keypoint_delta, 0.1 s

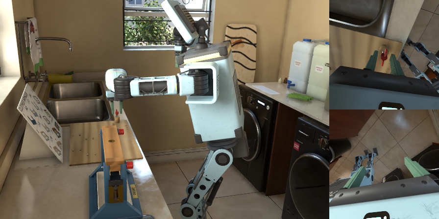R 105 372 2094, 0 100 0, 25 0 97, 110. L -257 592 1731, 1 100 -1, 96 -1 27, 35. Base. Camera 666, 1 31 95, 100 -3 0

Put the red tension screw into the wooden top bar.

R500500500500500500499500500 L500503500499500499499500499 B500500500
